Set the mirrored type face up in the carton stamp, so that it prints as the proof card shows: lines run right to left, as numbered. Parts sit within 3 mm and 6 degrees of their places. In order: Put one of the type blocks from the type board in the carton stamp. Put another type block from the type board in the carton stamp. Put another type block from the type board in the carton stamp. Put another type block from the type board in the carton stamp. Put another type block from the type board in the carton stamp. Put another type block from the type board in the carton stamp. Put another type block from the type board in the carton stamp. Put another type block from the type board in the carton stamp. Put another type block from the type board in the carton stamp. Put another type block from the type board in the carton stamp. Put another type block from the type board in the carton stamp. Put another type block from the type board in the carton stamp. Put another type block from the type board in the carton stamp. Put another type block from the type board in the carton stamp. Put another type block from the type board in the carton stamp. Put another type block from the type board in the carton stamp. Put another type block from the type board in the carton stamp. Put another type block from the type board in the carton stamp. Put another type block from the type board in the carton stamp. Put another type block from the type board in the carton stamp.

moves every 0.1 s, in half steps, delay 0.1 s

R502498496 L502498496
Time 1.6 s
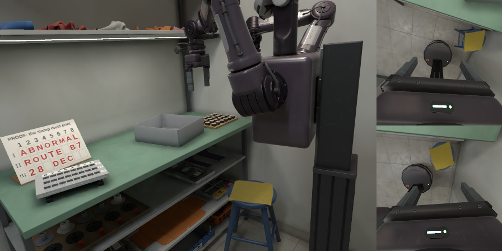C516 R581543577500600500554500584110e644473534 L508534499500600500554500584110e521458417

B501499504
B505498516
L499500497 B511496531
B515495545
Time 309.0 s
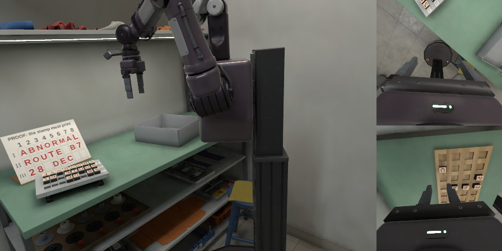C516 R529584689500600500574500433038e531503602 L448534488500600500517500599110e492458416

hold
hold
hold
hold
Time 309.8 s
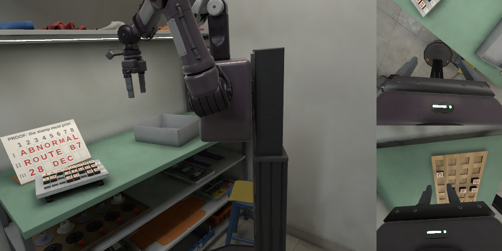C516 R530584690500600500574500432038e532503602 L448534488500600500518500598110e491458417

R504520495
R509548495
R508576497
R505590498
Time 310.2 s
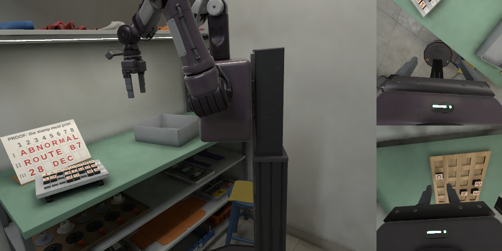C516 R531594690500600500574500432038e532508604 L448534488500600500518500598110e491458417

R503586497
R502566496
R502542495
R502524495
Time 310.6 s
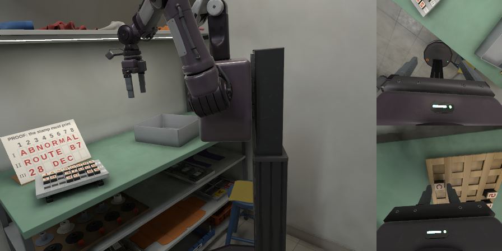C516 R531610690501600500574499432038e532518606 L448534488500600500518500598110e491458417

R500508496
hold
hold
R502498495500500500482
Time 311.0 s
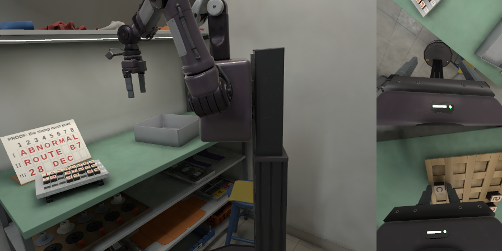C516 R531612690500600500574500432038e532520606 L448534488500600500518500598110e491458417

hold
hold
hold
hold
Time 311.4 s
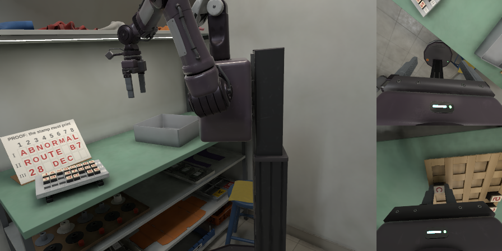C516 R531612690500600500574500432026e532520606 L448534488500600500518500598110e491458417

hold
R502494495502500501493
R502482495502500501504
R502468495
R499452493
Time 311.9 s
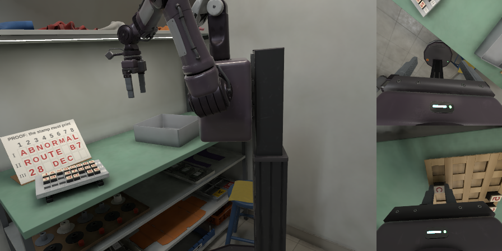C516 R531610690500600501574500432026e533517606 L448534488500600500518500598110e491458417

R497438492
R492430490
R485428484
R476432480
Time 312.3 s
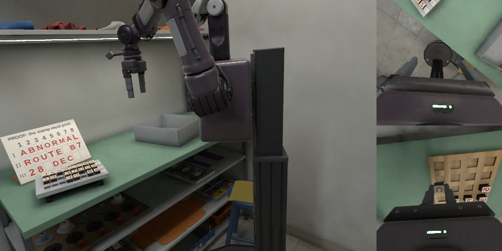C516 R530596689500600501574501432026e532506603 L448534488500600500518500598110e491458417

R466440473
R455450468
R448462465498502499500
R442476463497516501500
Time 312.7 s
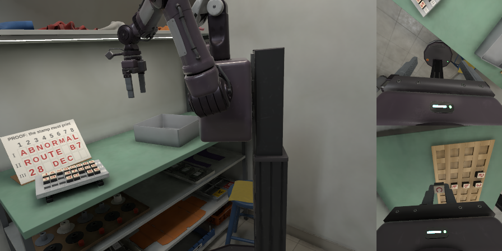C516 R521584683500600501573500432026e527494598 L448534488500600500518500598110e491458417

R439486461499528502500
R439492461500532500500
R440496459500534500500e488484488
R438498458500534500500e491490491
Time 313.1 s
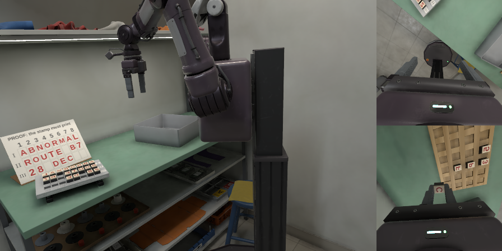C516 R505582674500600500555500416026e524488594 L448534488500600500518500598110e491458417

R439496461500534500500
R446498464500534500500
R453498468500534500500
R467498476499534502500
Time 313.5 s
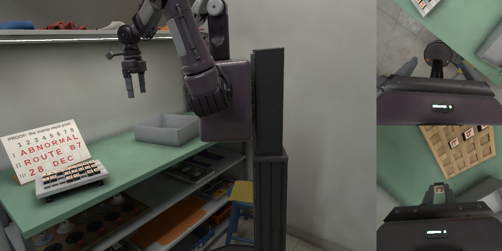C516 R494582667500600500534500406026e522486592 L448534488500600500518500598110e491458417

R481498485499532502500
R491498491500518500500
hold
R501496498502500501500
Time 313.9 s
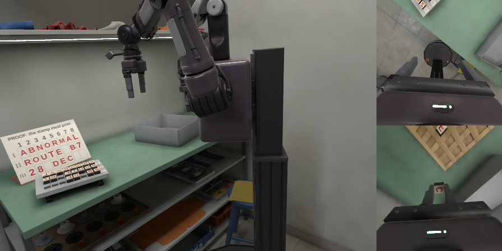C516 R490582664500600500516500401026e522486592 L448534488500600500518500598110e491458417

hold
R503496497500500500500
hold
hold
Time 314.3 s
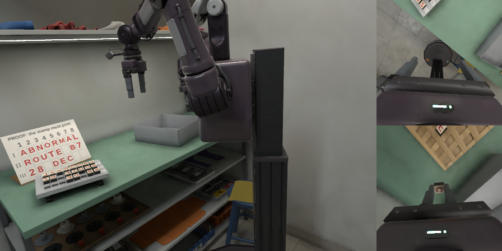C516 R490582665500600500516500401026e522486592 L448534488500600500518500598110e491458417

hold
B500502505
R502498496 B499506514
B498510524
B498514534
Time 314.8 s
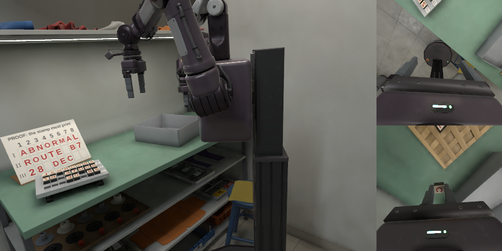C516 R484582662500600499519499402026e517486588 L448534485500600499515501599110e494458412

B497517542
B497520550
B496523557
B495526564
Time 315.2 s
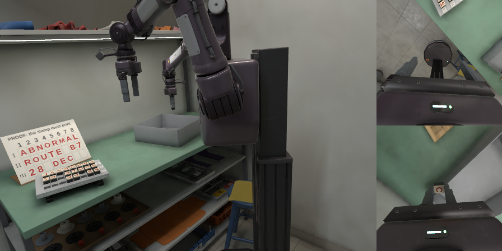C516 R458582643500600500533500405026e500486575 L447534463500600500501500600110e504458397

B494528569
B494529573
B494530576
B494531577
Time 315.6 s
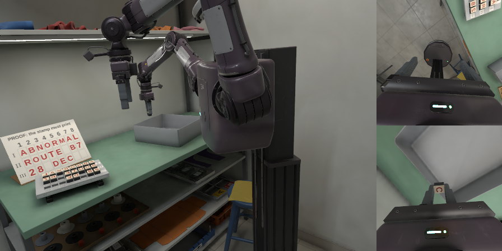C516 R424582608500600500552500415026e479486550 L452534429500600500479500598110e523458378

B494531578
B493531577
B493530575
B494529571
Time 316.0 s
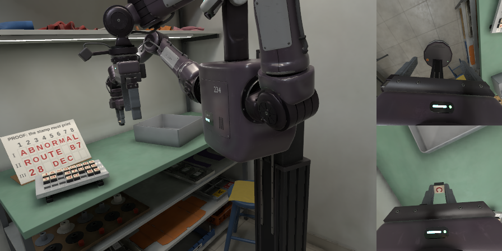C516 R396582562501600500571500430026e464486519 L466534395500600500456500590110e547458362

B495527567
B496524561
B496521555
B497519547
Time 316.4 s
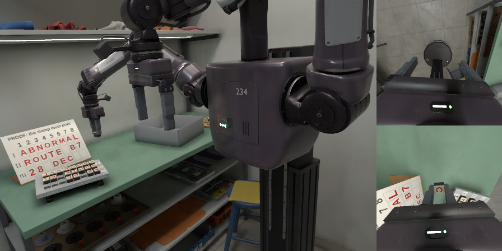C516 R382582519500600500584500446026e457486492 L485534370500600500439500579110e569458354

B497516538
B498512529
B499508520
B500504511
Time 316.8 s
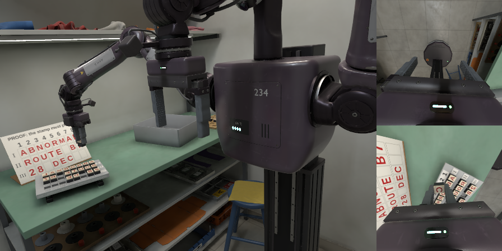C516 R378582495500600500590500455026e455486478 L497534358500600500430500572110e580458352

hold
hold
hold
hold
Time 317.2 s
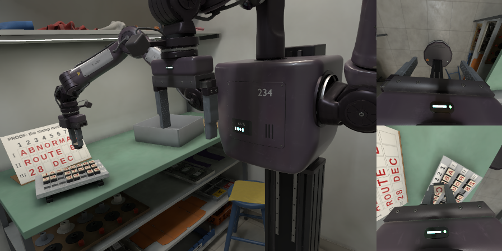C516 R377582493500600500590500456026e455486477 L497534358500600500430500571110e581458352

hold
hold
hold
hold
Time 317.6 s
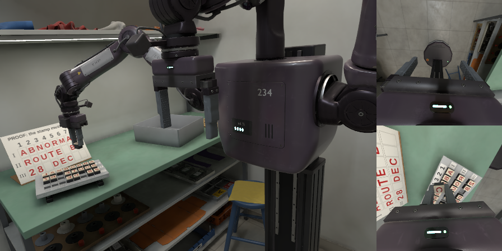C516 R378582493500600500590500456026e455486477 L498534357500600500430500571110e581458352

hold
hold
R503496484500506500500
R501496463500516500500
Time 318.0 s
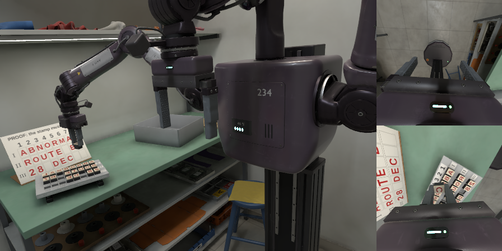C516 R377582492500600500590500456026e455486477 L498534357500600500430500571110e581458352

R499498440500524500500
R497498424500532500500
R497502415500536500500
R496508412499536502500
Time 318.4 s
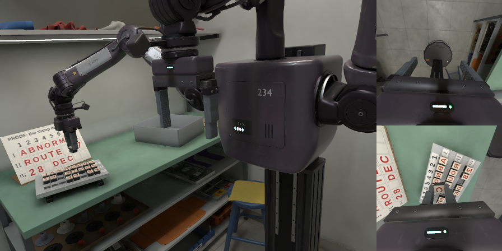C516 R376582478501600500579500438026e454486473 L498534357500600500430500571110e581458352

R497516415499534502500
R498526422500532500500
R499540436500528500500
R500548452499520502500
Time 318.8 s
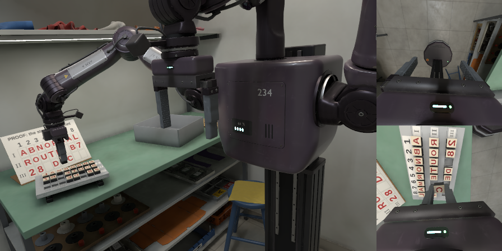C516 R375587460500600500560500420026e450489469 L498534357500600500430500571110e581458352

R501542474499512502500
R502528490
R503512497
hold
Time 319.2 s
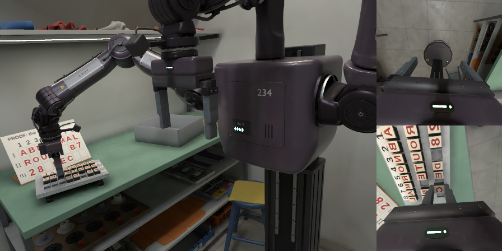C516 R375596455500600500554500416026e447493468 L498534357500600500430500571110e581458352

hold
hold
R502510501
R503524503
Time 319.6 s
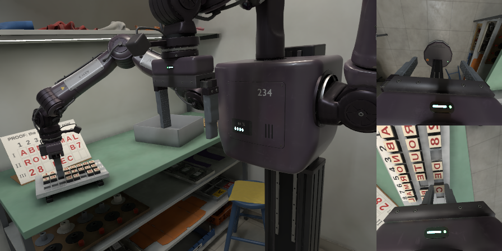C516 R375596454500600500554500416026e447494468 L498534357500600500430500571110e581458352

R503528503
R504524502
R504516500
R503510499500500500512
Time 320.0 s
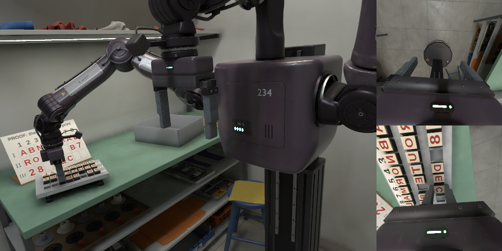C516 R375603455500600500554500416026e446497468 L498534357500600500430500571110e581458352

R503504499
hold
hold
hold
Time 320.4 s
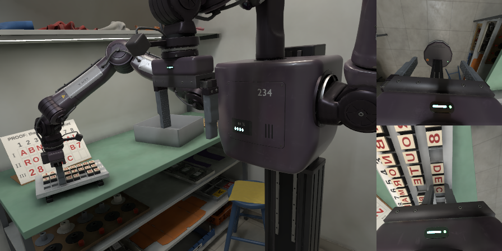C516 R375604455500600500554500416029e445497468 L498534357500600500430500571110e581458352

hold
hold
hold
R503480499
R502460501
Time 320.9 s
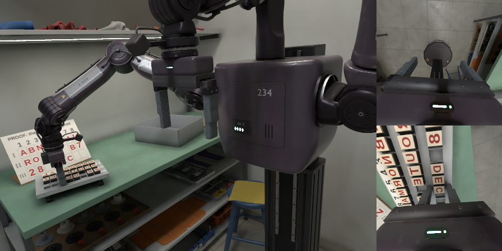C516 R375602455500600500554500416038e446496468 L498534357500600500430500571110e581458352

R501438507
R500422515500500500540
R494416523500500500540
R488422530500500500540
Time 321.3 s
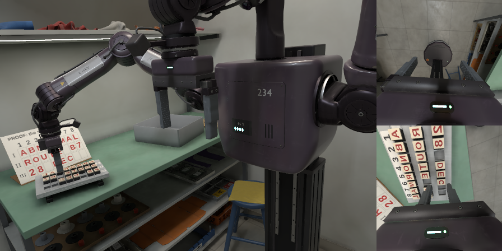C516 R374587458500600500554500416038e450489468 L498534357500600500430500571110e581458352

R488436530500500500540
R491450529500500500540
R494466522500500500540
R499478513500500500529
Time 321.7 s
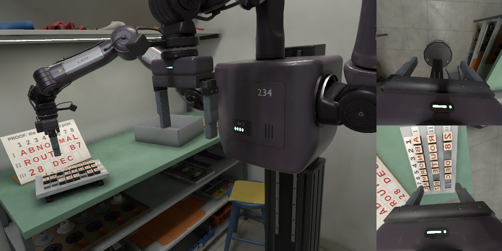C516 R371576464500600500554500416095e451487467 L498534357500600500430500571110e581458352

R502488505
hold
hold
hold
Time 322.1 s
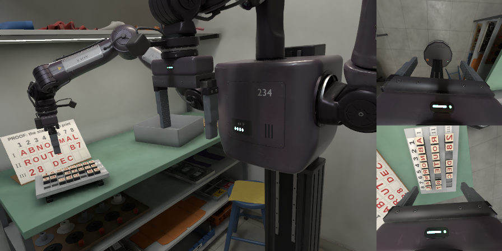C516 R371574464500600500554500416110e452486467 L498534357500600500430500571110e581458352

hold
hold
hold
hold
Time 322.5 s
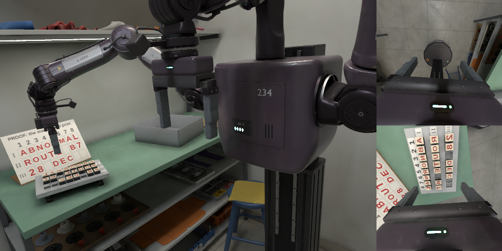C516 R371575464500600500554500416110e452486467 L498534357500600500430500571110e581458352

hold
hold
hold
hold
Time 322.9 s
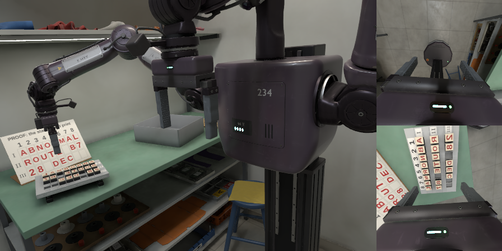C516 R371575464500600500554500416110e452486467 L498534357500600500430500571110e581458352

done
